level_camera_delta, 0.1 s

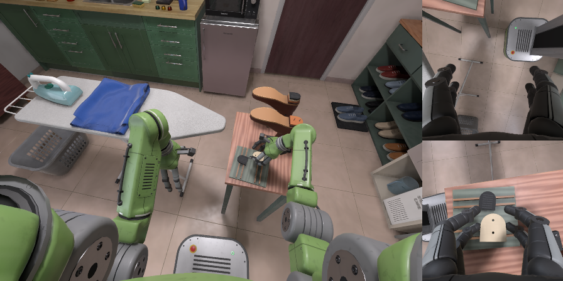R 213 719 411, -46 87 20, 34 -3 94, 41, tips 18 -29 146, 18 29 146, -18 32 147, -18 -30 147. L -119 582 271, 13 99 2, -7 3 -100, 126, tips 18 74 147, 18 -74 147, -18 -74 147, -18 74 147. Base. Camera 808, 0 83 56, 100 0 0

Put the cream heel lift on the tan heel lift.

R503491500507490493501t500500500i500500500m500491498r500508498 L500500500 B500500500
